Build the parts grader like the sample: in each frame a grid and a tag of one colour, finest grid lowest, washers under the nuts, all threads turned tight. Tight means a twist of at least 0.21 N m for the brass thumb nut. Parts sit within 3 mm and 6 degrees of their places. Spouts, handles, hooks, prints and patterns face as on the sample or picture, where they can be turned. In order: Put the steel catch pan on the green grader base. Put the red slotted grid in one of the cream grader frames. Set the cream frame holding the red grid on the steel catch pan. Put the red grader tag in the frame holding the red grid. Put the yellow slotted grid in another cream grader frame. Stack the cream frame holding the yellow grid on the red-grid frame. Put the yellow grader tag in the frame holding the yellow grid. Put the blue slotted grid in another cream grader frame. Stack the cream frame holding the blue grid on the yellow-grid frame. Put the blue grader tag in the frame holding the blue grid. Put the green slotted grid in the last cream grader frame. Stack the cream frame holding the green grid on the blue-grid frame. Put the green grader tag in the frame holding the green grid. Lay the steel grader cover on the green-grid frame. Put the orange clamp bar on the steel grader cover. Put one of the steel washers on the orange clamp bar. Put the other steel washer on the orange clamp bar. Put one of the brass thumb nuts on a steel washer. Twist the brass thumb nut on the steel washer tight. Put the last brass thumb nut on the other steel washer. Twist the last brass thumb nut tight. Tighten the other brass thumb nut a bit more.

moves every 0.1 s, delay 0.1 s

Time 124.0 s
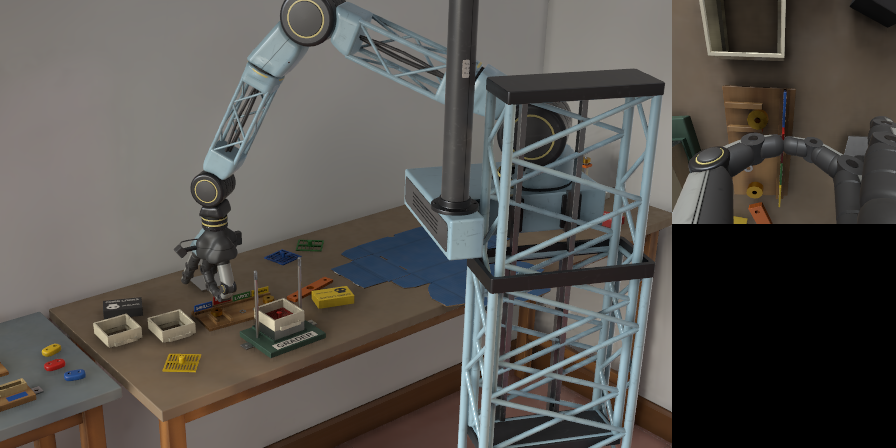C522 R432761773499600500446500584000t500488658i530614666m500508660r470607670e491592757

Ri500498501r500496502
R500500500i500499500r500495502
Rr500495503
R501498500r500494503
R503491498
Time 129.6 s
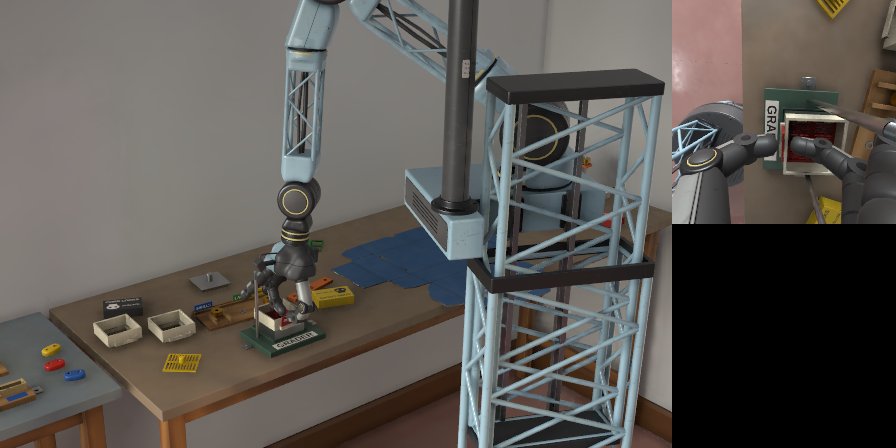C522 R475754734489599494438498578015t500480658i530621661m500518660r470623658e501570744

R501486500i500503497
R501487500
R501491500
R500496500i500503497
R500498500i500506495
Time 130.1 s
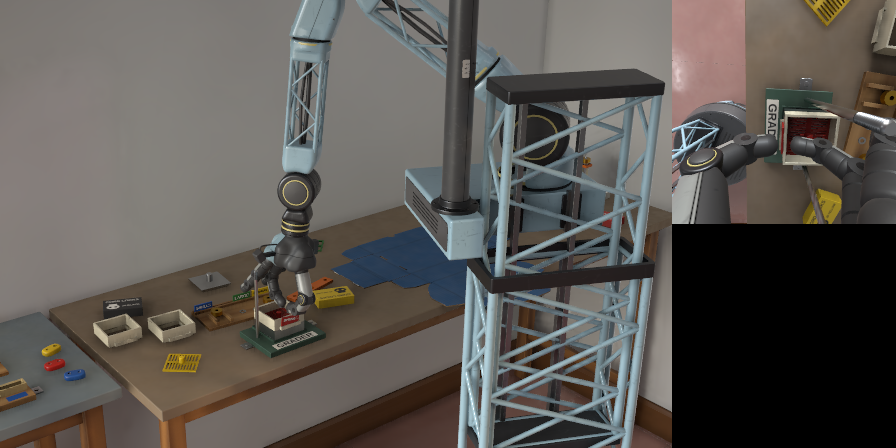C522 R475748734489599494438497578015t500480658i530618662m500518660r470624657e504565743

hold
Ri500505496
R499502499501500498500i500503497
R496505498503500494500
R494507496504500492500
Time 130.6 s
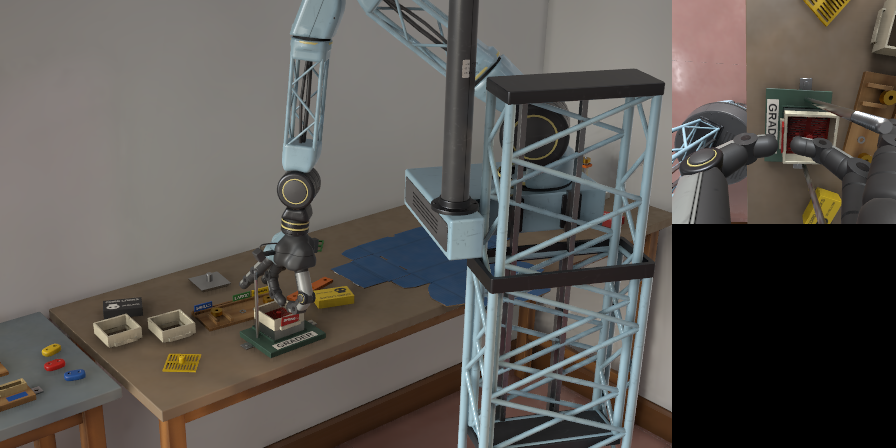C522 R475748734490599495438498578015t500480658i530623658m500518660r470624657e504565742

R493508496504500492500
R497509498
R499509499501500498500
R499508499
R498505498
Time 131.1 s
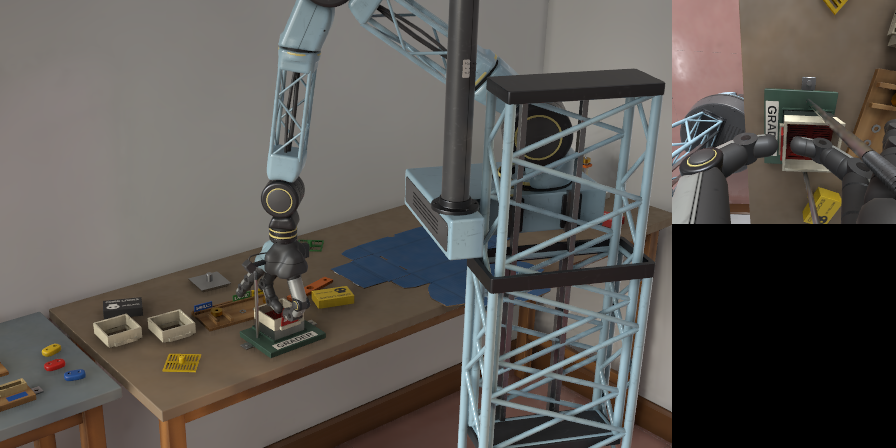C522 R473752733499600499438500579015t500480658i530625657m500518660r470624657e499570733

hold
hold
hold
Rt500503500m500497500
Rt500505500m500495500
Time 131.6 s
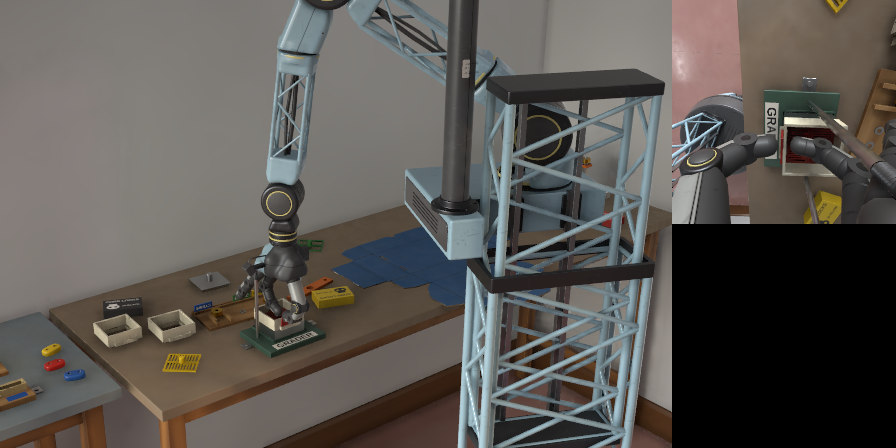C522 R473753733498600498439500579014t500480658i530625657m500518660r470624657e499570734

Rm500495500
Rt500504500m500495500
Rt500504500m500495500
Rt500504500m500495500
Rt500504500m500495500
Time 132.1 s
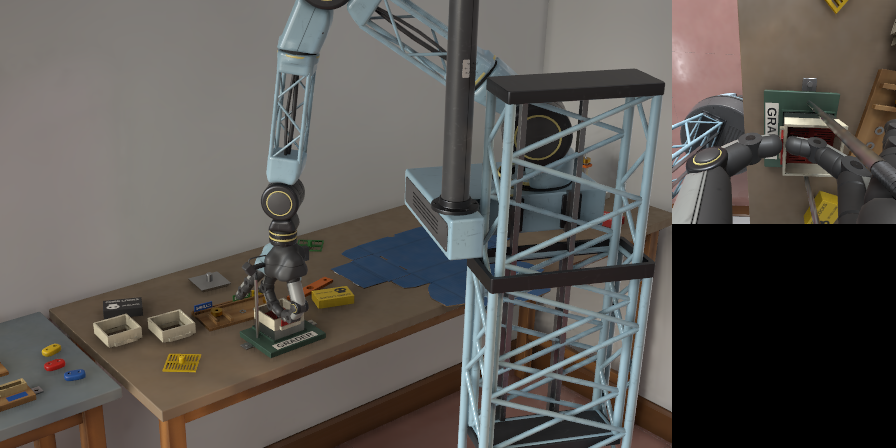C522 R473753733498600498439500579002t500486658i530625657m500511660r470624657e499570734

Rt500504500
Rt500501499i500499501m500496498r500499501
R499501499t500502498i500494505r500495504
Ri500493506m500496498r500493506
Ri500492506r500493506
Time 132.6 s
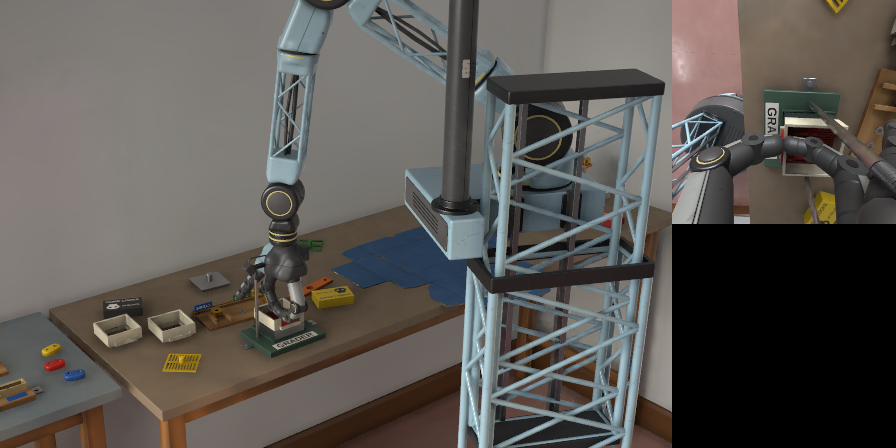C522 R473753733498600498439500579000t500488658i530623658m500508660r470623658e499570734

Rt500502499i500492506r500493506
Rt500504498i500493505m500492496r500495503
Rt500507496i500492505m500488493
R500500499i500492505r500497502
R501500500i500492505r500499501
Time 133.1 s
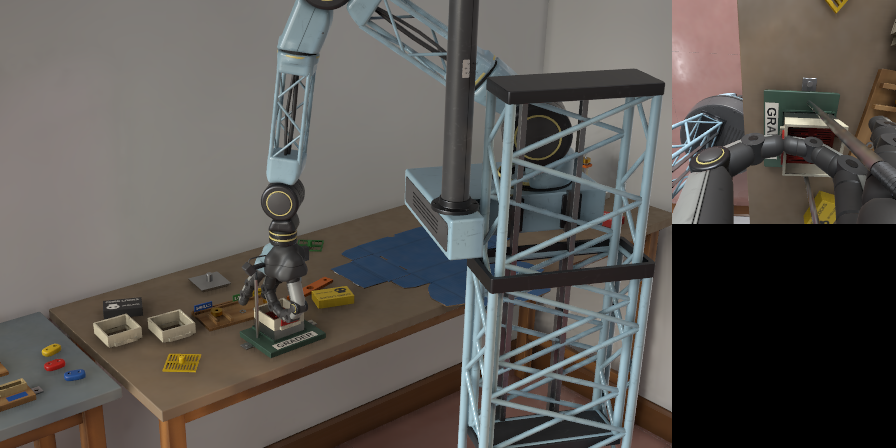C522 R473753733498600498439500579000t500489658i530611667m500508660r470611668e499571734

R501500500i500492505
Ri500492505r500500499
Ri500492504r500499500
Ri500494503r500499501
Ri500496502r500494504
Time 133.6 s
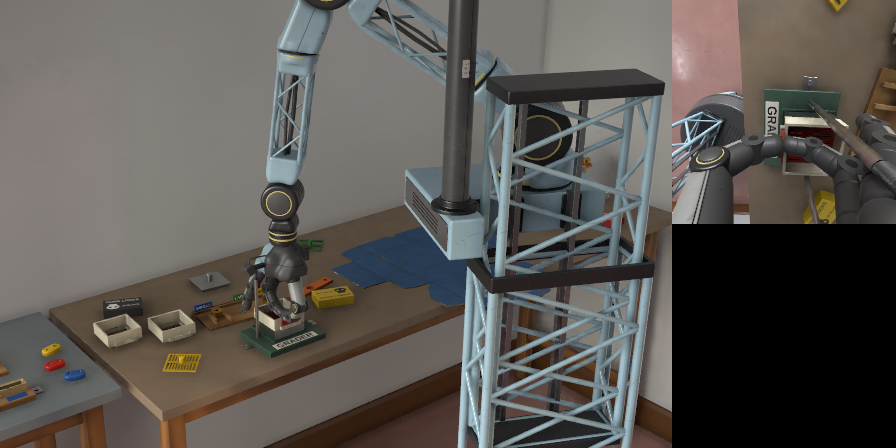C522 R473753733499600498438501579000t500489658i530598675m500508660r470608670e499570733

Rt500504498i500499500m500494497r500496502
Rt500500499i500503499m500499500r500501499
Rt500499500m500501500
Ri500502499r500503498
Rt500499500m500501500
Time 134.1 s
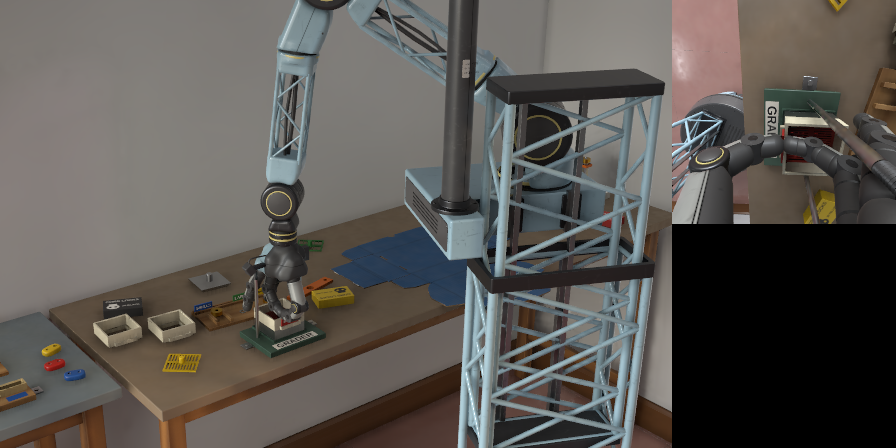C522 R473753733499600499438501579000t500488658i530599675m500508661r470606671e499570733

Rt500498500m500501500
Rt500495500i500502499m500505500r500502499
Rt500493500i500511494m500509500r500509494
Rt500495500i500515491r500513491
Ri500523484m500504500r500512491
Ri500519485r500508493
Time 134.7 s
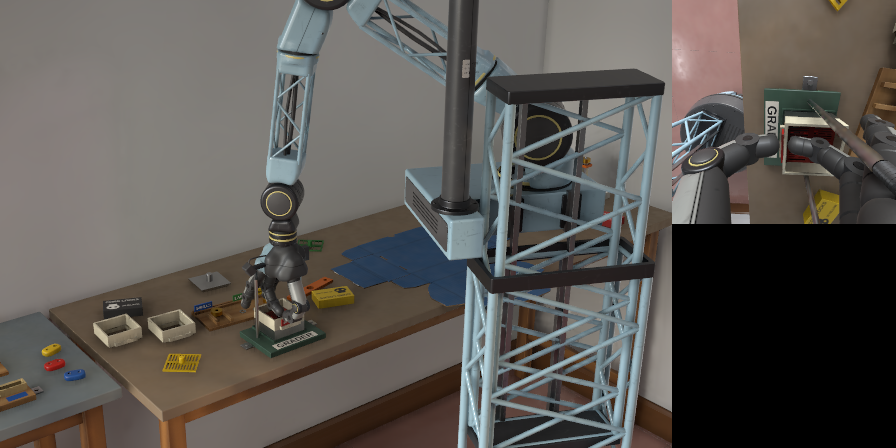C522 R473753733499600499438500579012t500482658i530608669m500516661r470615665e499570733

Ri500517484r500505496
Ri500511489r500504497
Ri500507493
Ri500506493
hold
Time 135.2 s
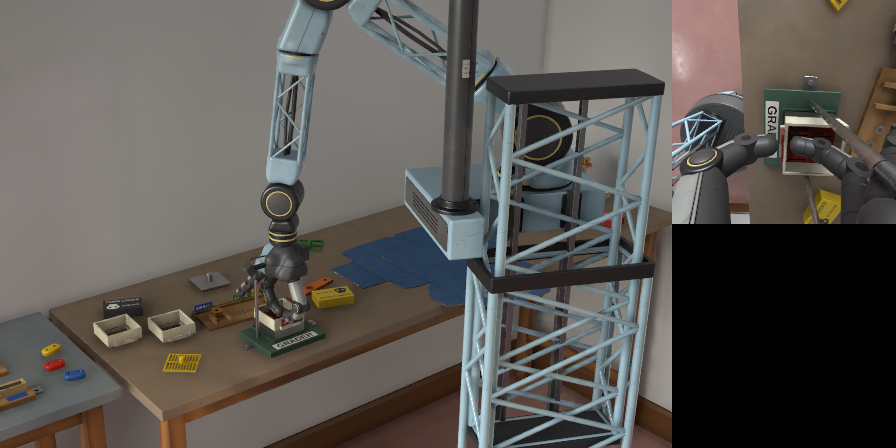C522 R473753733499600499438500579014t500481658i530630652m500517661r470623658e499570733

Ri500502498
R500496500i500502498
R501490501i500502498
R501486501i500499500
R502486501i500498502
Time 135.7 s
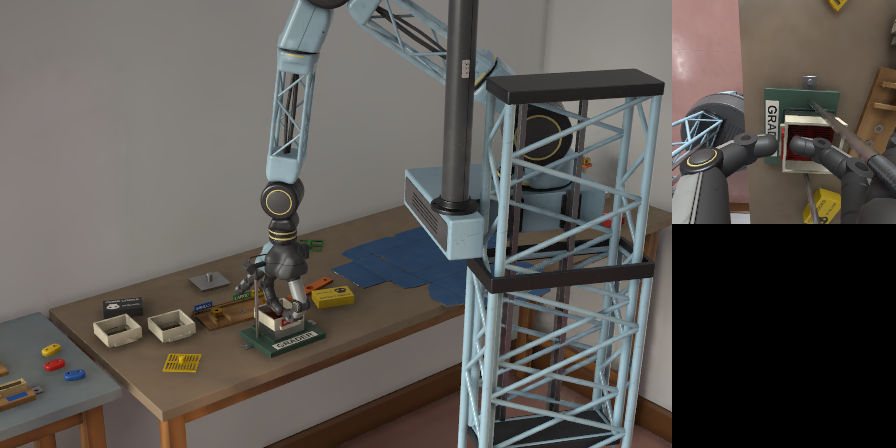C522 R474752733499600499438500579014t500480658i530631650m500517661r470625657e500569733

R502490501i500496504
R501495501i500496504
Ri500496504
hold
hold
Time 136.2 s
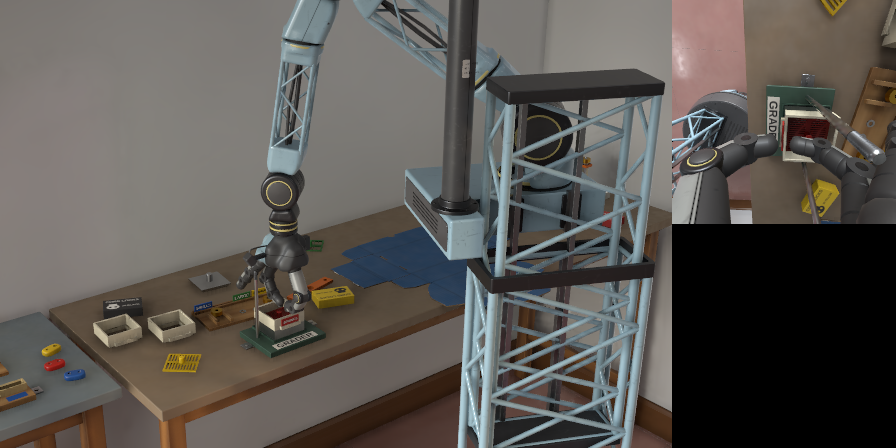C522 R474748733500600499438500578014t500480658i530626655m500517661r470625657e502566732

R501489500t500498500i500499501m500502500
R501476500
R500459500e528468498
R500450500500499500500e536462498
R495450498500495500500e535465498
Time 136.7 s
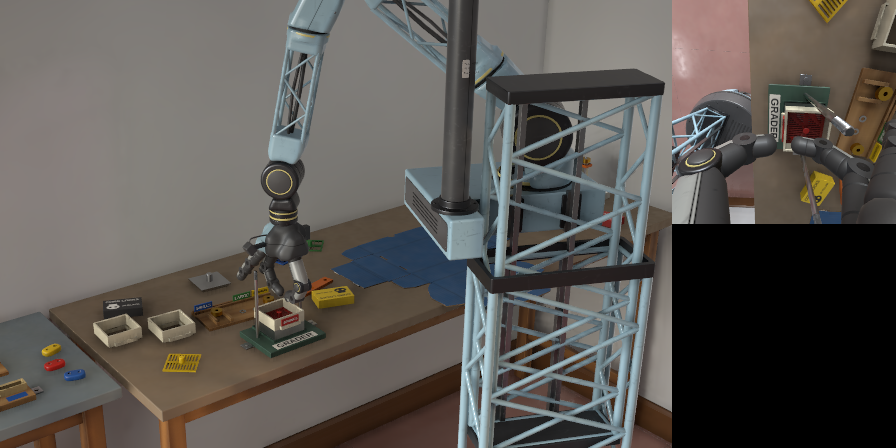C522 R474736733499600499438500578017t500479658i530625657m500519661r470625657e512554731

R489459495500490499500e527475498
R478475490501481499500e511490500
R467489486501472499500e497504503
R457505482500463499500e481518506
R450517480500457500500e470529509
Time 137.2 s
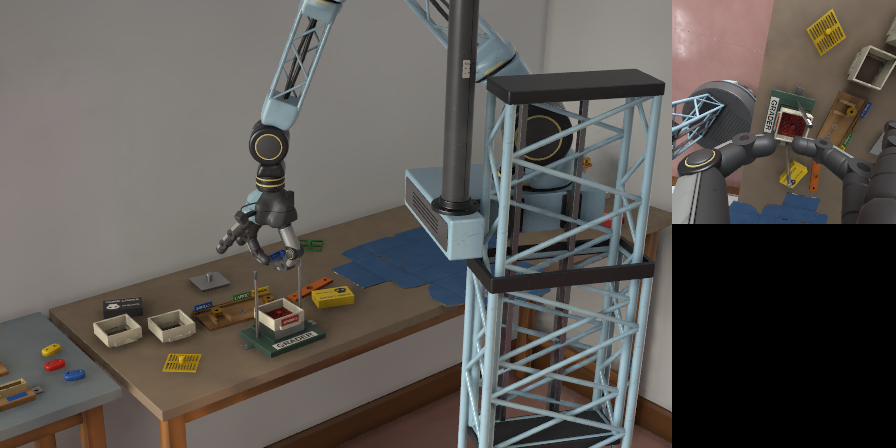C522 R464722729500600500416500555018t500479658i530625657m500519661r470625657e516551731

R447526478500454500500
R447529478500454501500
R447530477500454501500
R447531478500454501500
R450533479500456501500
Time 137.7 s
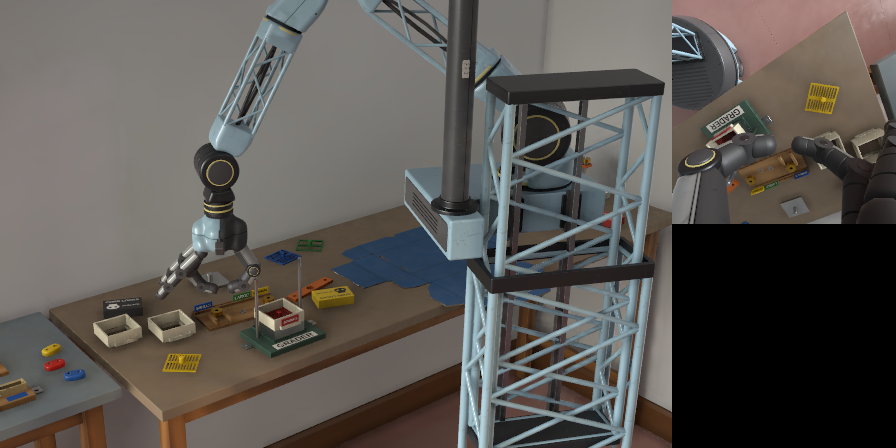C522 R437735717501600500403501477018t500479658i530625657m500519661r470625657e498572737

R455536481500461501500
R468538486500472501500
R481539492499484501500
R493534497499493502500
R499525499
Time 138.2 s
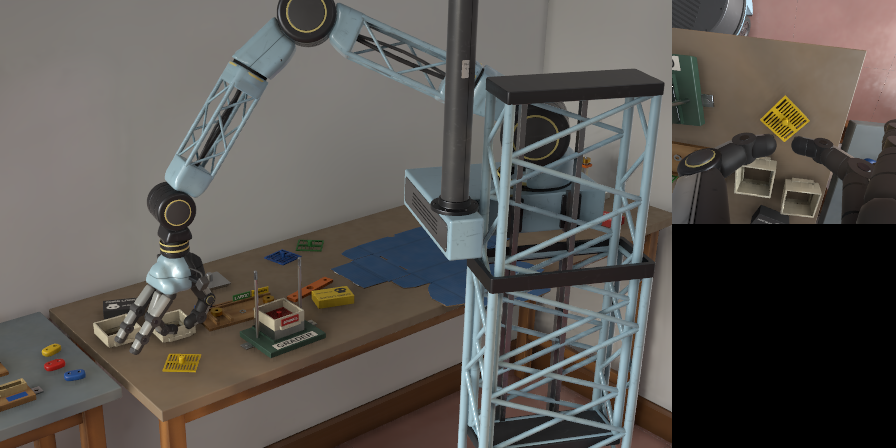C522 R420751710501600500426501433018t500479658i530625657m500519661r470625657e487592739

R501513499
R501505500
R501501500
R501500500
R501501500
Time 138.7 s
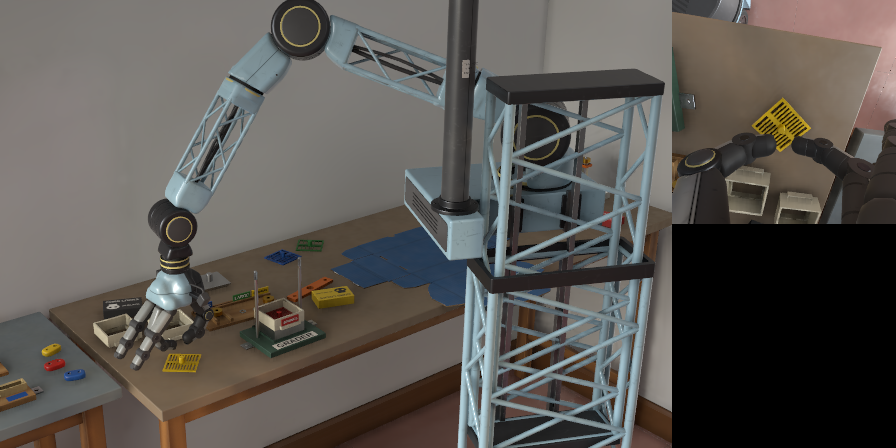C522 R420758710500600500427500431018t500479658i530625657m500519661r470625657e485597738

R500510502
R500520504
R500523503501500499500
R500518501
R501509499
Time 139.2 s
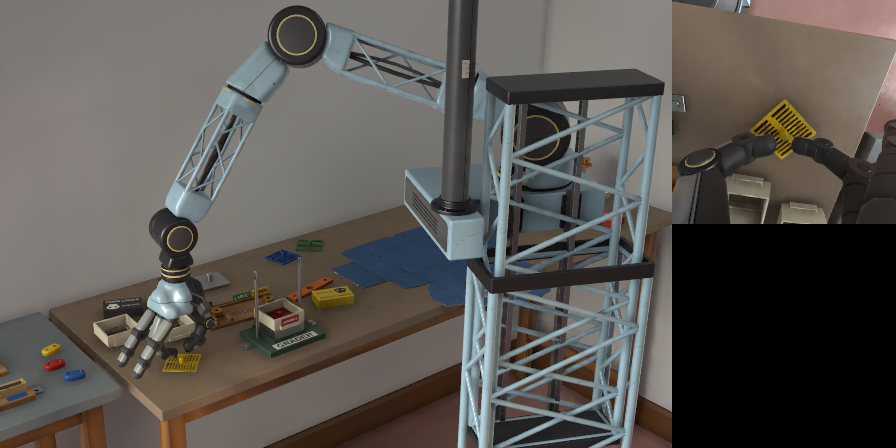C522 R420765711500600500427500432018t500479658i530625657m500519661r470625657e483602738

R501503500
hold
hold
Rt500503500m500497500
Rt500506500m500494500
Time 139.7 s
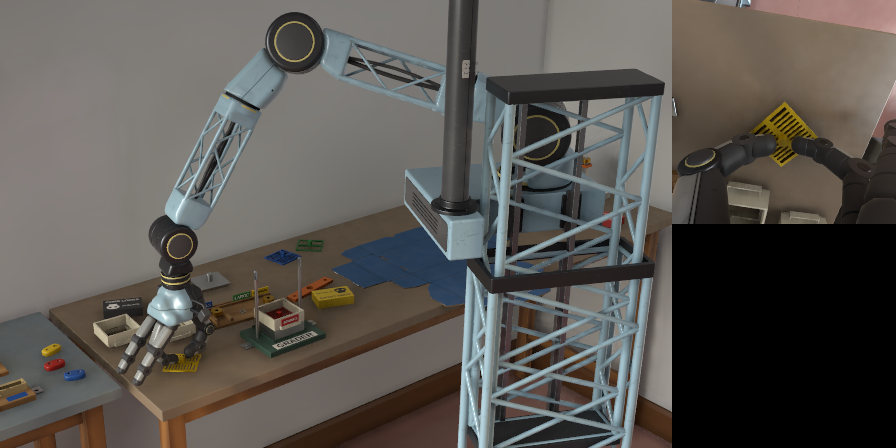C522 R420767711500600501427501432017t500479658i530625657m500519661r470625657e482604737

hold
Rt500505500m500494500
Rt500504500m500494500
Rt500499499m500498498
Rt500501498i500496503m500495496r500496504
Ri500493506r500493506
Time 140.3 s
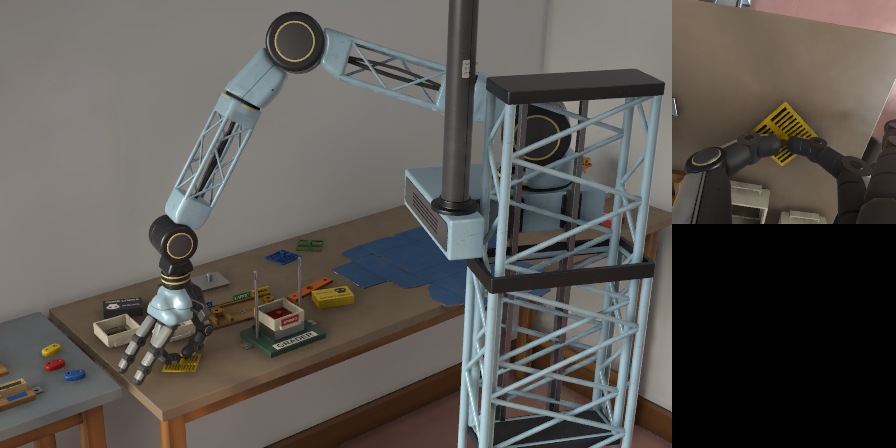C522 R420767711500600501427501432006t500484658i530625657m500513661r470625657e482604737

Rt500503498i500493506m500495498r500493506
Ri500493506r500495504
Rt500504498i500493505m500495498r500494505
Ri500494504m500494498r500493505
Ri500494504m500493497
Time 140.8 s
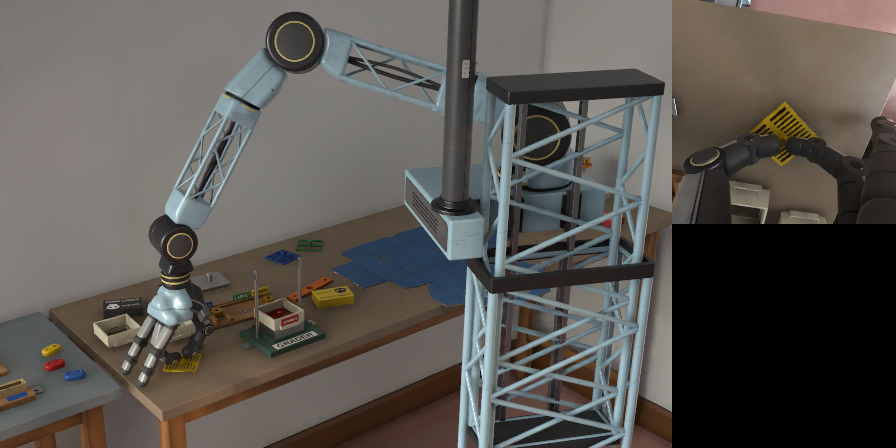C522 R420767711500600501427501432005t500484658i530612667m500512660r470614666e482604737

Rt500505498i500506496r500502498
Ri500506496r500506496
Ri500506495r500506496
Ri500503497r500506496
Rt500505497i500505496r500502498
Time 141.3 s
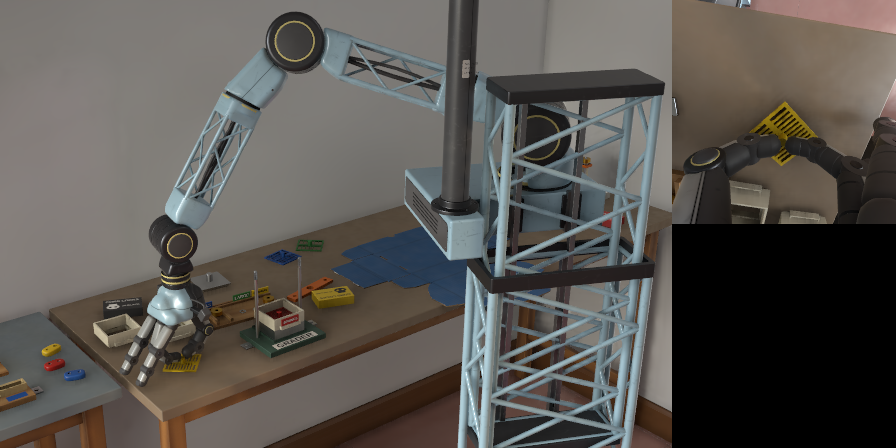C522 R420767711500600501427501432005t500484658i530617663m500512660r470619662e482604737

Ri500506495r500502498
Ri500506495
hold
hold
hold
R500491501
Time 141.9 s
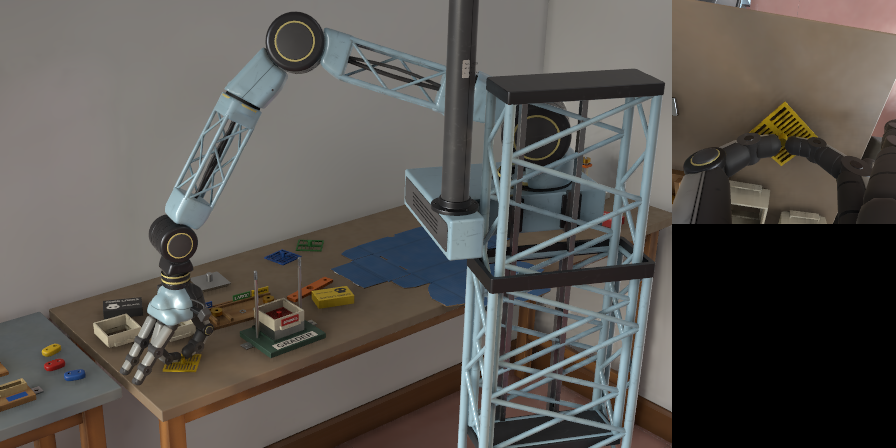C522 R420767711500600501427501432005t500484658i530625657m500512660r470617664e482604737

R498480502500499500500
R490467507500496500500
R481463513500491500500
R468465522499485500500
R458471530499480500500
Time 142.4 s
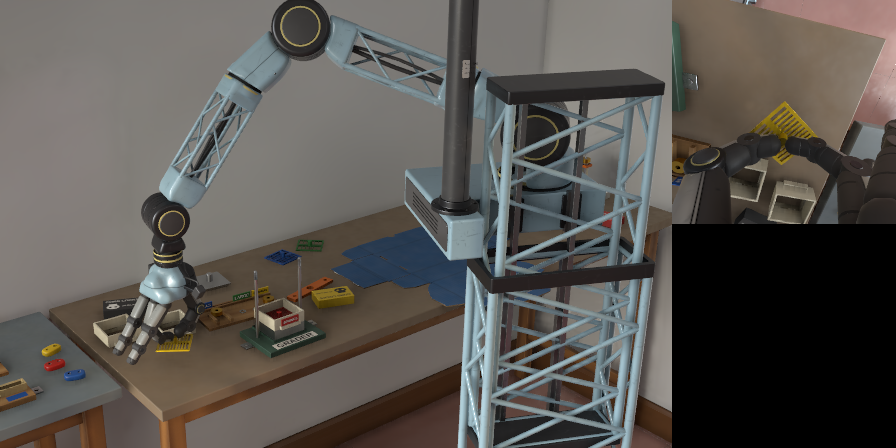C522 R415754715500600501433501425005t500484658i530625657m500512660r470617664e485598741

R451479536500477500500
R449485537500476500500
R450493535500476500500
R453499533500478501500
R463509526500483501500
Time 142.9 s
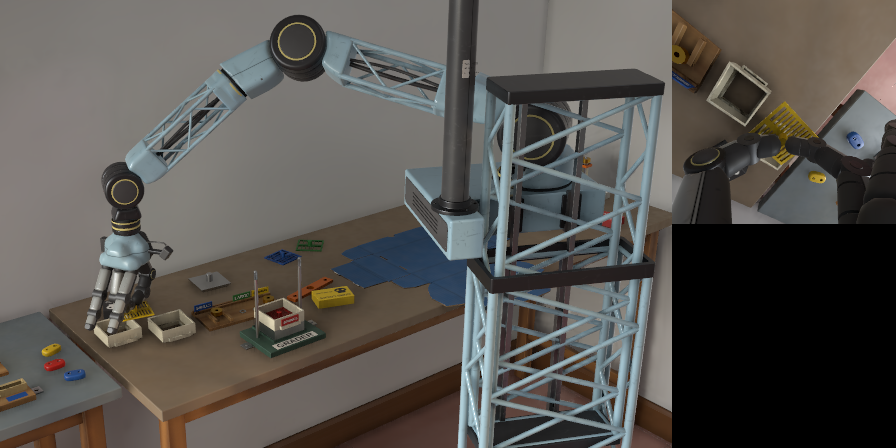C522 R390746732501600500469500405005t500484658i530625657m500512660r470617664e484610755

R474517518501488501500
R487521509501493501500
R495519503
R499511500
hold
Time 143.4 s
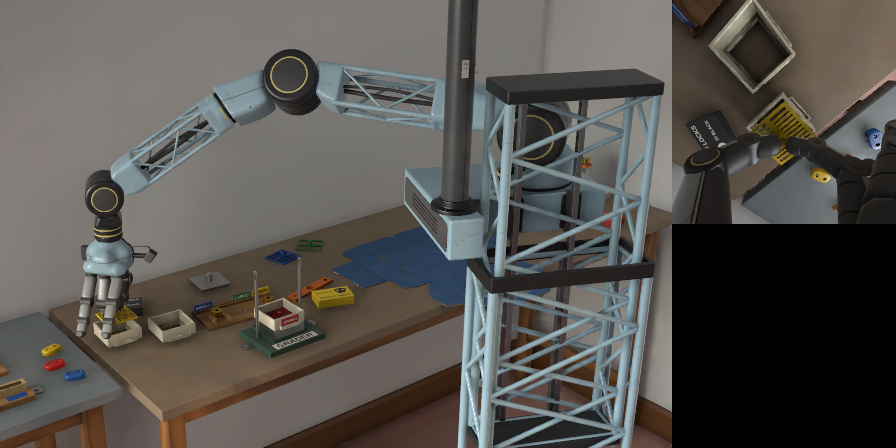C522 R380754739501600500484500401005t500484658i530625657m500512660r470617664e480628755

R500500500
hold
R500500499
hold
R500502500
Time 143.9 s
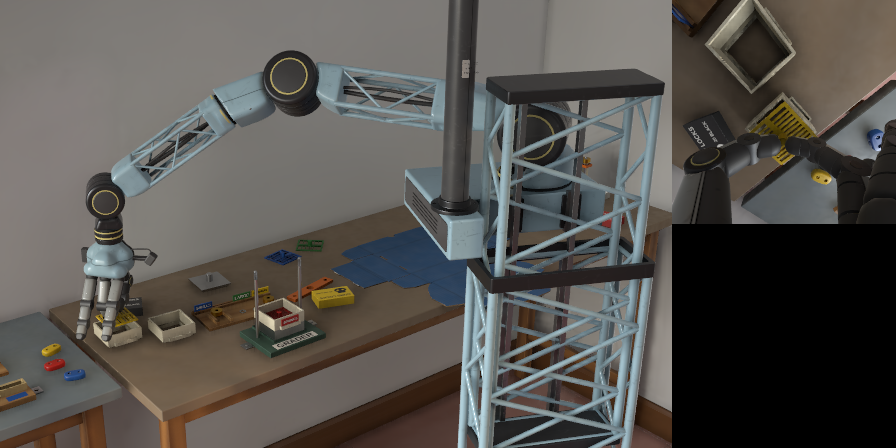C522 R380755738500600500483500401005t500484658i530625657m500512660r470617664e480628755

R500508503
R500512503500499500500
R500513502
R500512500
R500512500
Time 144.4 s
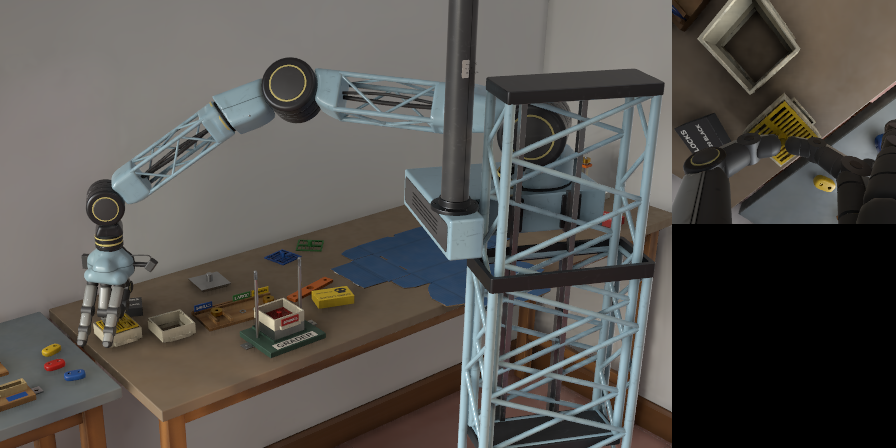C522 R380760739500600500484500401005t500484658i530625657m500512660r470617664e479633754

R500512501
R501511501
R501508500
hold
hold
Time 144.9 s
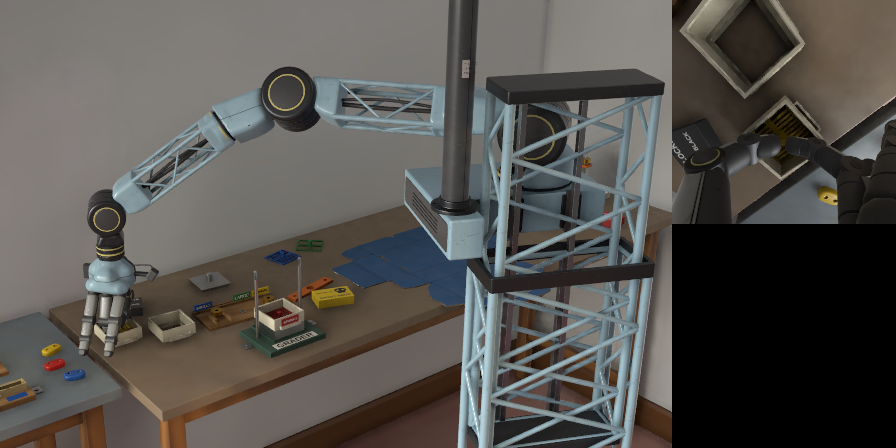C522 R380765739500600500484500401005t500484658i530625657m500512660r470617664e479637754

hold
Rt500504498i500501499m500495498r500502499
Rt500501499m500498499r500501499
Rt500499500i500499500m500501500r500499500
Ri500499501r500499501
Rt500498500m500502500r500497502
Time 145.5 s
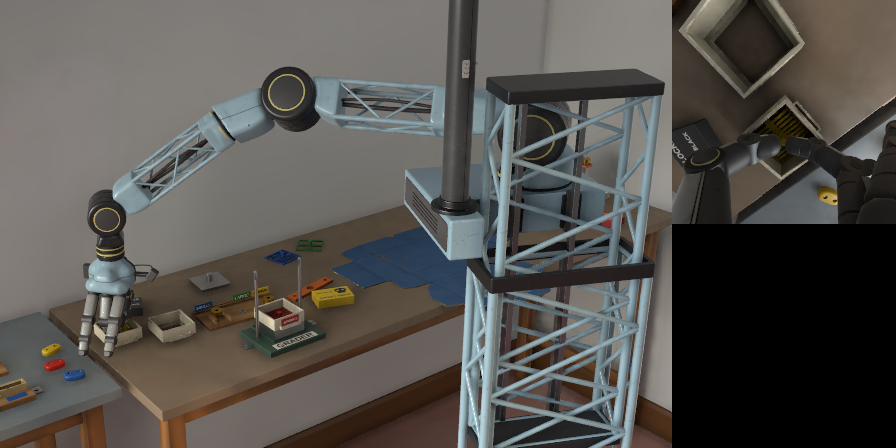C522 R380765739500600500484500401005t500484658i530625657m500512660r470617664e479637754

hold
Rt500496500m500505500r500500501
Rt500495500m500506500r500500501
Rt500494501m500506501r500501499
Rt500495501r500502498
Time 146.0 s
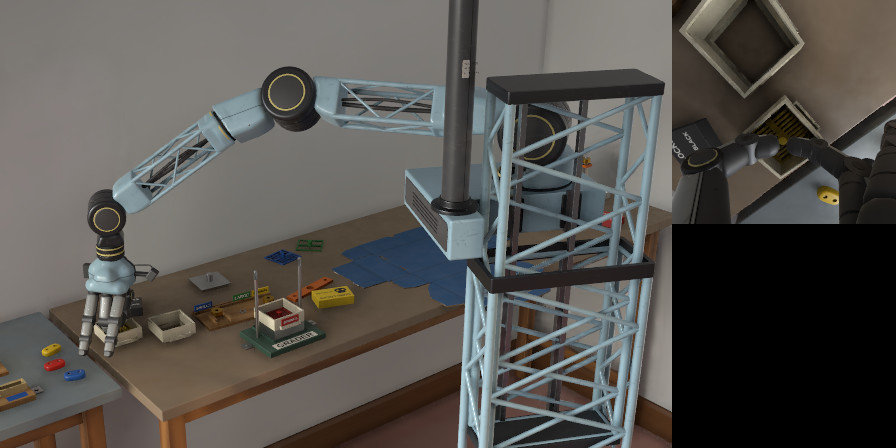C522 R380765739500600500484500401009t500481657i530625657m500514659r470615665e479636754

Rt500496501m500505502r500503498
hold
Rt500497501
hold
hold
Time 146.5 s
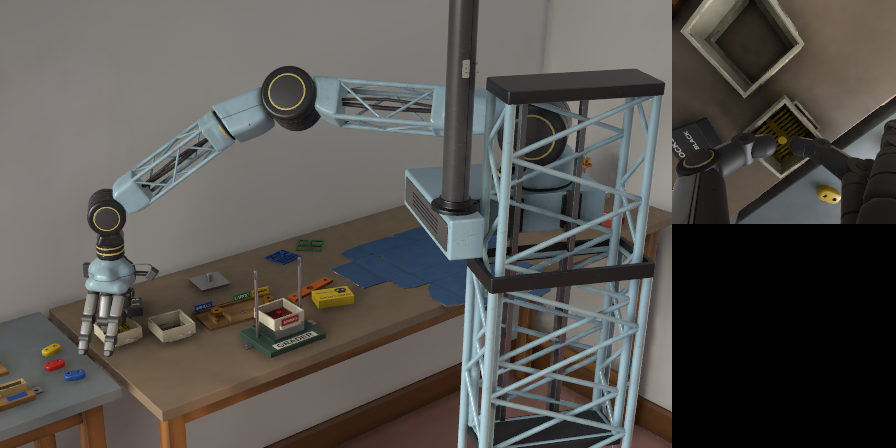C522 R380764739500600500484500401017t500478657i530625657m500517660r470617663e479636754

hold
R501493500t500494501m500508501r500503497
R501483500t500489501m500513501r500505495
R500473501500499500500t500488501m500513500r500506495
R501469500500496500500t500490501m500509499r500505496
R500470500500489500500t500492503m500508501
R501475500500482500500t500491508m500508507r500501499
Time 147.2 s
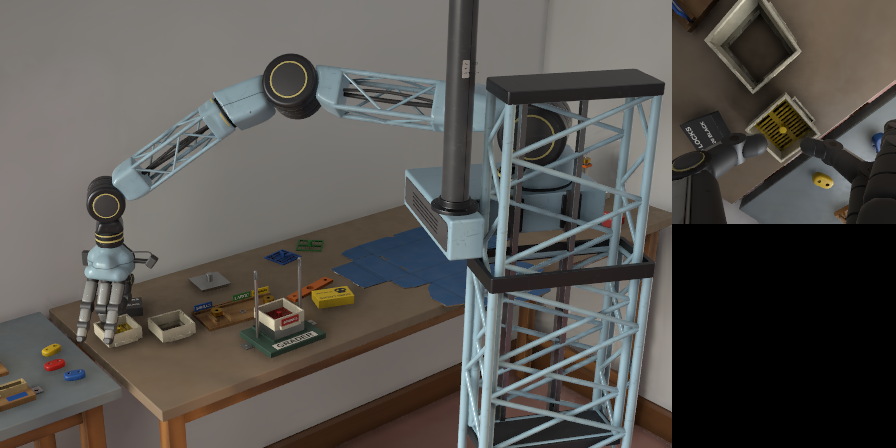C522 R380754739500600500488500401044t500465659i530625657m500532660r470624658e480626755

R501481501500475499500t500491512m500509512
R500485500500471499500t500489515m500506513
R500491500500469500500t500489510m500510510
R501495500500471500500t500489505m500511506r500502498
R501501501500476500500t500489501m500512503
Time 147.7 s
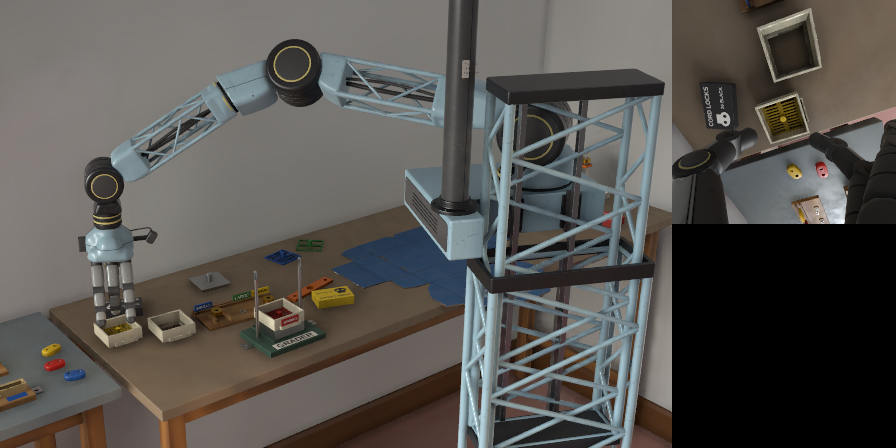C522 R380746739500600500535500406075t500449676i530625657m500547676r470623659e482623759

R500505499500481500500t500493500m500508501e500510506
R500511499500487500500m500505500r500503497
R501514500500492500500
R501515501500496500500
R500512500
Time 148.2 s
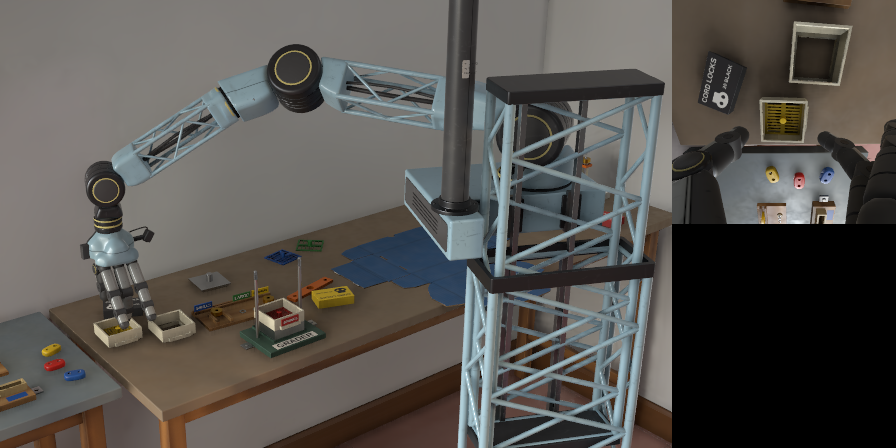C522 R380750739500600500558500419094t500440676i530625657m500557678r470622659e482629760

R500509500
R500505500
R501502500
hold
hold
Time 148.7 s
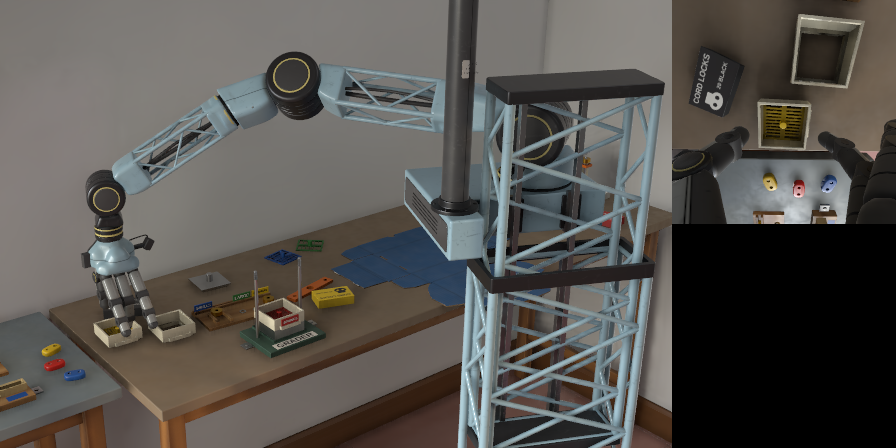C522 R380754739500600500559500419094t500441676i530625657m500557678r470622659e481631760

hold
R500506500
R500512501
R501518501
R500518500
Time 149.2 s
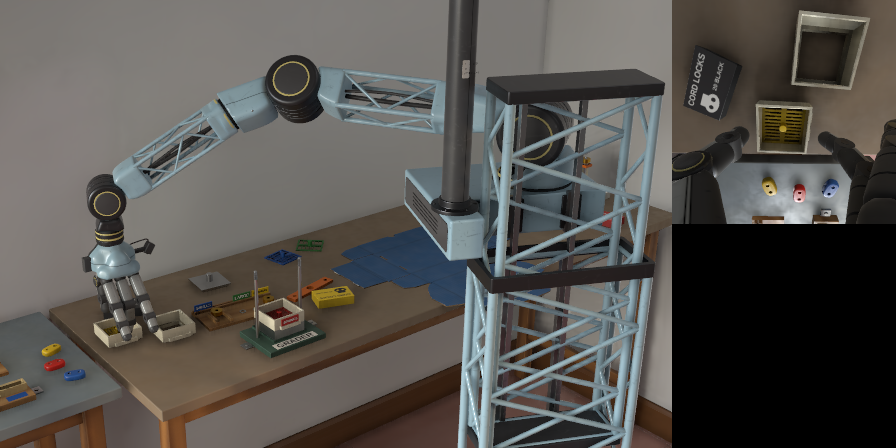C522 R380758740500600500559500419094t500441676i530625657m500557678r470622659e481634759

R501515499
R500510500
R500505500
hold
hold
